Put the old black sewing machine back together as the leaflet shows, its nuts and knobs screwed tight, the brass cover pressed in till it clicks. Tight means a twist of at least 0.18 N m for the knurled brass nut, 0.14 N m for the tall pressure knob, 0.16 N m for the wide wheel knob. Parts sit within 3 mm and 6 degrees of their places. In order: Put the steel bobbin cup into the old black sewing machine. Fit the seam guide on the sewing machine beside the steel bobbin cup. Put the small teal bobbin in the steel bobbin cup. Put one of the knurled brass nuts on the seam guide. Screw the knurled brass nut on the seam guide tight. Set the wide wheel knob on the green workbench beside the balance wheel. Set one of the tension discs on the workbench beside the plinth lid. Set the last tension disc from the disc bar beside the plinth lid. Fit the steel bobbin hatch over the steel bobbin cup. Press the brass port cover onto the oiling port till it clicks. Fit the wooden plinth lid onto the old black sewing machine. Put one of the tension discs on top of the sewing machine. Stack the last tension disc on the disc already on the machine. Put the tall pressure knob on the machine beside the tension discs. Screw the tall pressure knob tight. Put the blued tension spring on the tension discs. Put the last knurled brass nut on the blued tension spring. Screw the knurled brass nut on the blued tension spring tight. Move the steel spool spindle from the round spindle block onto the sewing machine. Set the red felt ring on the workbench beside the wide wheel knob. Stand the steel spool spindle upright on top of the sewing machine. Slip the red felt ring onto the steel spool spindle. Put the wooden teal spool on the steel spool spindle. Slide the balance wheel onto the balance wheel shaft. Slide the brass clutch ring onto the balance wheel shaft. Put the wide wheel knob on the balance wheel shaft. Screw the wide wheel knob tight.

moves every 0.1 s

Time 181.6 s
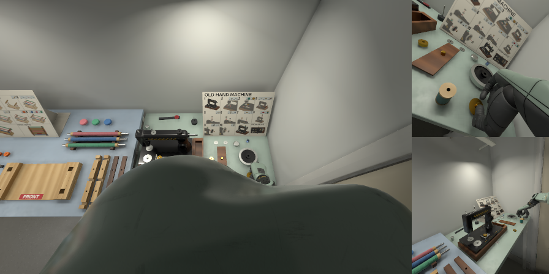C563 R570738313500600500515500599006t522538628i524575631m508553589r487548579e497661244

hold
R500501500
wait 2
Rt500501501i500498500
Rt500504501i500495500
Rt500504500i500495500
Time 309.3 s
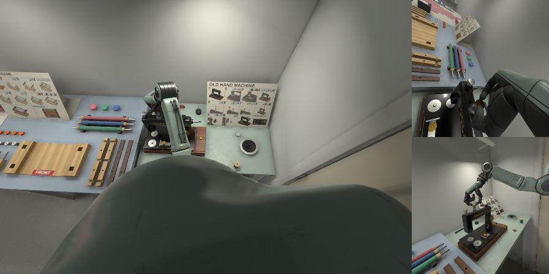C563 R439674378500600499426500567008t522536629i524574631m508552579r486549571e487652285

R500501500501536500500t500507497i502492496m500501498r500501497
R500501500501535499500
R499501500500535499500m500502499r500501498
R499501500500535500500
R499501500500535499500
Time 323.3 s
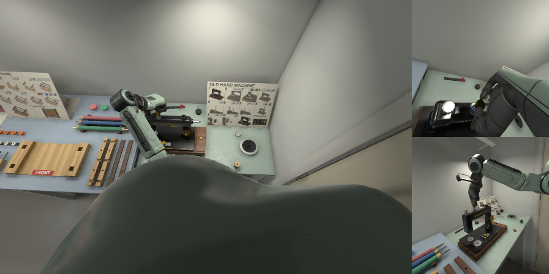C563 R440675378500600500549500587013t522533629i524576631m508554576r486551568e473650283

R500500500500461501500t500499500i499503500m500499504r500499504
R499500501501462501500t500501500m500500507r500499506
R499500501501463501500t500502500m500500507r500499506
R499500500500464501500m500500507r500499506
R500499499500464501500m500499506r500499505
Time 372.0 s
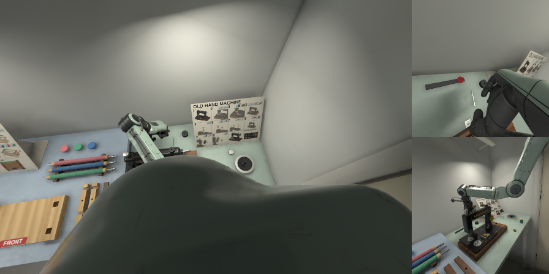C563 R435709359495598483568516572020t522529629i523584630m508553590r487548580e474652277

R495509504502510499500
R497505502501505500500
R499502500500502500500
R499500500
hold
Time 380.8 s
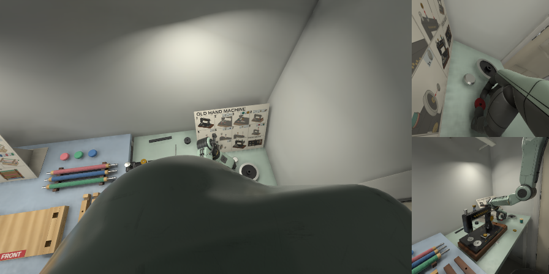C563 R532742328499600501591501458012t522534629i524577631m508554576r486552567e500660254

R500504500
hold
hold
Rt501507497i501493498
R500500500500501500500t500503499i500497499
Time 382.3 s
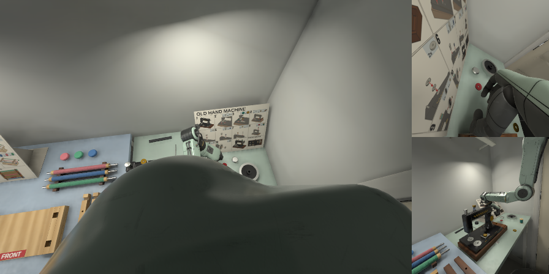C563 R506725335488599495597511476020t522528629i522584631m508552588r487548579e498660255

R444490516495489509500m500500502
R444491517495490509500
R444492517494490507500
R443495518494489504500
R443501520495488500500
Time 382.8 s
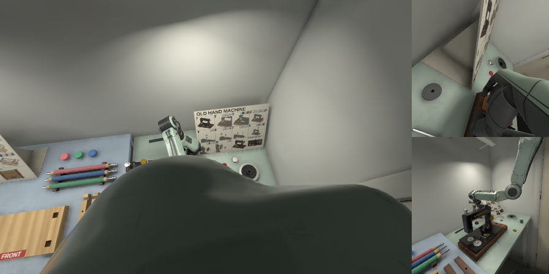C563 R475721344481596482598519495021t522528629i522584631m508553589r487549580e490657270

R445507520497487496500
R458513517500490493500
R472518513503494491500
R479520511505496491500
R484520509505498493500
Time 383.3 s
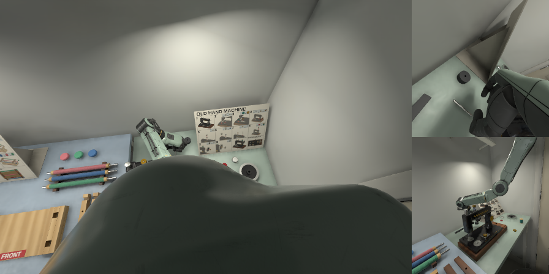C563 R458729351498598482600504509021t522528629i522584631m508553589r487549580e474650284

R490521506504500495500
R495521504502501496500
R498516502501501498500
R500509500
R500504499
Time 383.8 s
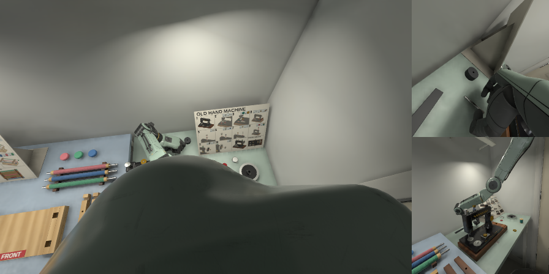C563 R455739353504599485600497508021t522528629i522584631m508553589r487549580e467643291

R500501500
hold
hold
hold
R501504499t500502499i500498499
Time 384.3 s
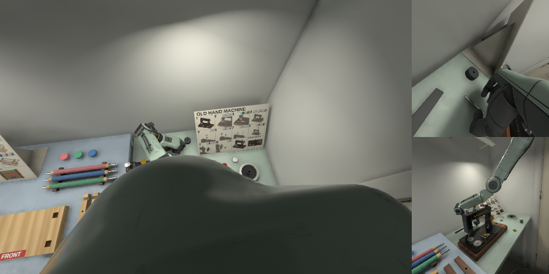C563 R455739353504599485600497508021t522528629i522584631m508553589r487549580e466643292

R501508499t501506500i501494500
R500509500
R500508500t500503500i501495500
R500505500t500501500i501495500
Rt499501500i500497500
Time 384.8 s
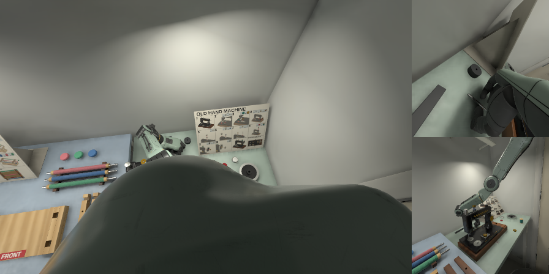C563 R455743353504599485600497508011t522534629i524575631m508553589r487549580e465641294

Rt500503500i500498500
Rt500504500
R500500500t500501499i500498499
Rt500502498i500496498m500500497r500500497
Rt500502498i501495498m500499496r500500496
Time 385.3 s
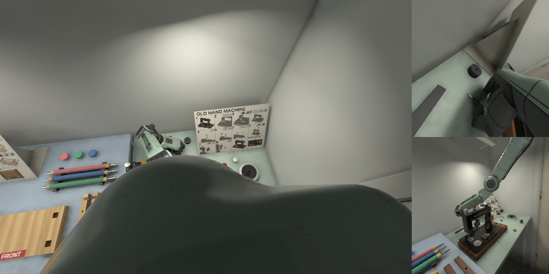C563 R455743353504599485600497508005t522538628i524572629m508553588r487549578e465641294

R500496500t501503499i501495499m500500496
R500493500t500501501i500500502m500500503r500500503
R500492500t500503501i500498502
R500491500t499503501i500497501r500500503
R500492500t499504500i500495500
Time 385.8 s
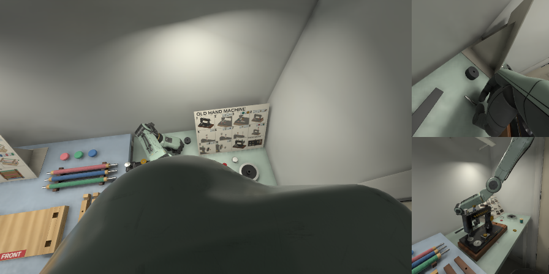C563 R455739353504599485600498508000t522541628i525568631m508552589r487549580e466643292

R500495500t500504500i501495500
Rt500504500
R500499500t500504500
Rt500504500i500499500
Rt500504500
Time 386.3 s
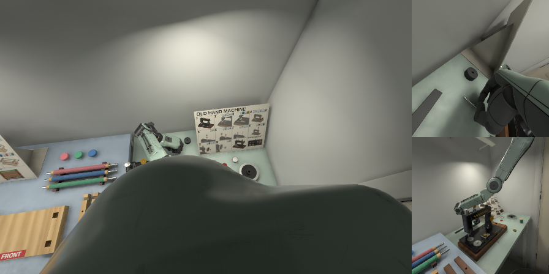C563 R455738353504599485600497508000t522547629i526563631m508552590r487549580e467644291

Rt501500499i500498499
Rt500501499i500497499m500500497r500500497
hold
Rt500500499i500501499r500500498
Rt500495500i499507500m500500501r500500501
Rt500492500i498511500m499500502r500500503
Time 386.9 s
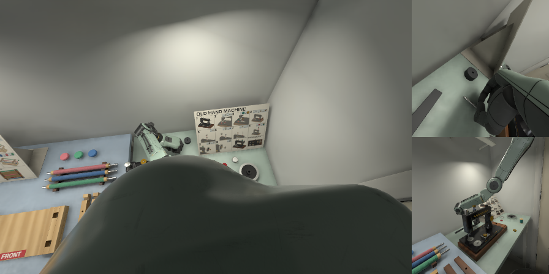C563 R455738353504599485600497508000t522546628i525563630m508552587r487549577e467644291

Rm499500502
Ri499505500
Rm500500501
Ri500501500
hold
R500503500
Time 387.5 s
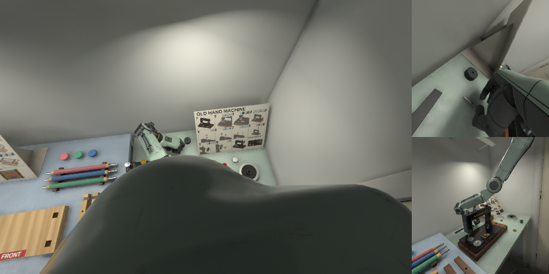C563 R455738353504599485600497508005t522539628i524574631m508552590r487549580e467644291

R500506501501500500500
R500508501
R500508500
R500507500
R500505500
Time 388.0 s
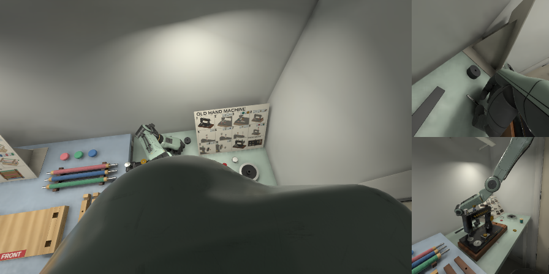C563 R455742353504599486600497508005t522539628i524574631m508552590r487549580e465642293

hold
hold
R500500500
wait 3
R500501500
R500502499
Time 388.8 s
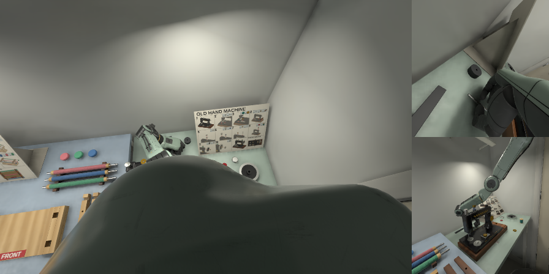C563 R455743353504599486600497508005t522539628i524574631m508552590r487549580e465641294

hold
R500502499
hold
R500502500
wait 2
Rt501502500i500499501
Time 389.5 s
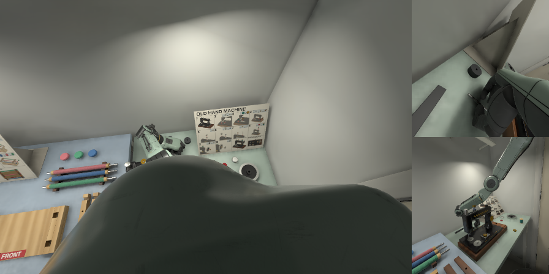C563 R455743353504599486600497508005t522539628i524574630m508552590r487549580e464641295

Rt500505500i500496501
hold
Ri500496501
Rt500503501i500496501
Rt500503500i500496501
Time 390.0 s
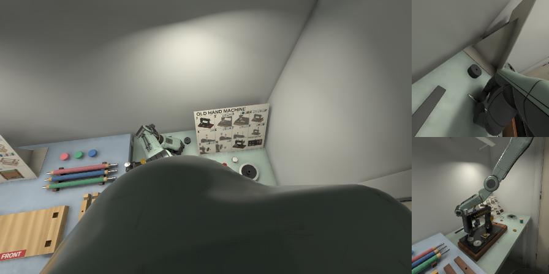C563 R455743353504599486600497508000t522544629i524569630m508552590r487549580e464641295

Rt500503500i500496501
R500501499t500504500i500496501
Rt501499500i500500501
Rt501502498i500499499m500500499r500500499
Rt501504497i501497498m500500496r500500496
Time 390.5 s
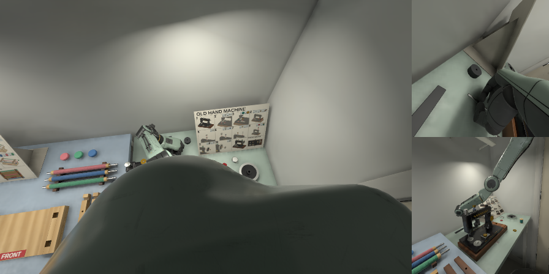C563 R455743353504599486600497508000t522545629i525566630m508552589r487549580e464641294

hold
Rm500500496r500500496
R500501500m500500496r500500497
Rm500500496r500500497
Rm500500496r500501497
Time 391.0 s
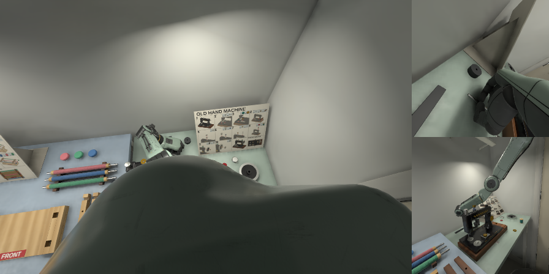C563 R455743353504599486600497508000t522546629i525566630m508552582r487549573e464641294

R500502500
Rm500500496r500501497
hold
R500501500m500501497r500501497
hold
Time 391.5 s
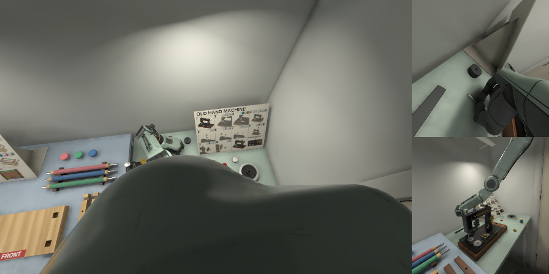C563 R455743353504599486600497508000t522546629i525566630m508553577r487551569e464641294

hold
Rm500501499r500501499
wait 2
R500498500
R500495500
R500493500
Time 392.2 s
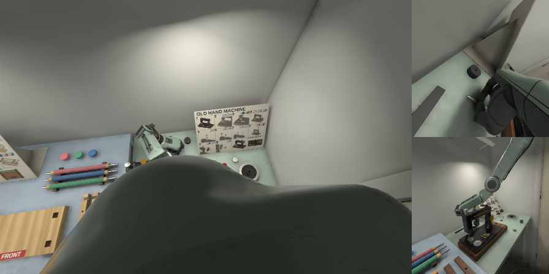C563 R455742353504599486600497508000t522546628i525566630m508554576r487552568e465642293

R500491500t500503499m500500501
R500491500t500501499i500498499m500499503r500499502
R500492500t500501500m500499504r500499503
R500495500m500499504r500499504
Rr500499503
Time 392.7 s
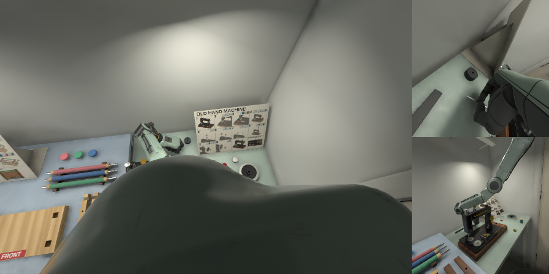C563 R455738353504599486600497508000t522546628i525566630m508553580r487550571e467644290

hold
hold
Ri500497499m500500501
R500498500t500502499
R500492500i501497498m500500499r500500499
R500486500500499501500t500503499
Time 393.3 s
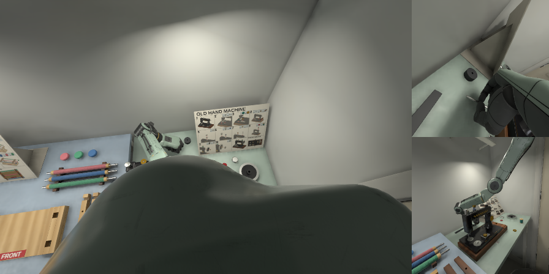C563 R455736353504599486600497508000t522546628i525565631m508553581r487550572e468645290

R500480499498496503500i501497498m500500498r500501498
R500476499496492505500i500496498
R500474498496490506500t500504498i500495497m500501498r500501498
R499465499495484503500t500505498i501494497m500501498r500501498
R498453501495476498500m500501498
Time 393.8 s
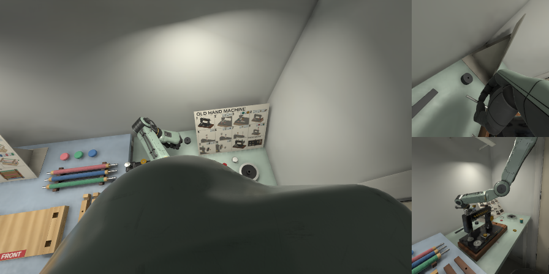C563 R454722352499598480597506525000t522547629i525565631m508554578r487551569e474651281

R496447503495472493500t501507497i502493496m500500498r500500499
R496446504496472489500r500500499
R495446506497472486500
R494446508497473484500
R494446509496473483500t500506497
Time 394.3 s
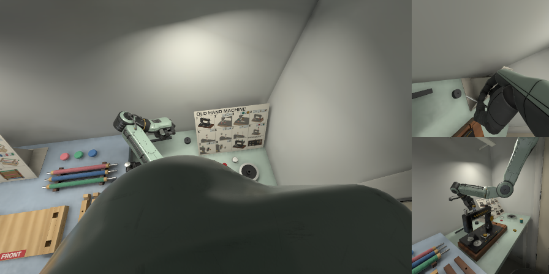C563 R454692355530593481571492570000t523547629i526565631m508554576r487551568e472652277

R494445509496474482500
R493445510496475482500
R493448510495477482500
R494456509495481485500
R496467507496486488500
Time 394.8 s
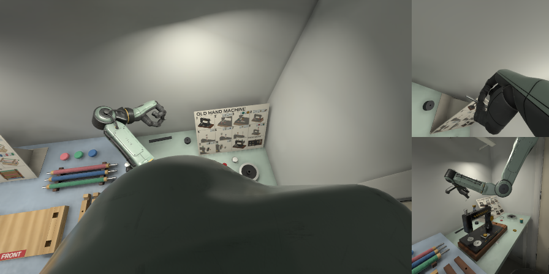C563 R452663360563578494529484594000t523547629i526565631m508554576r487552568e467650277

R497478505498491492500
R498488503499495496500
R499494502499497498500
hold
hold
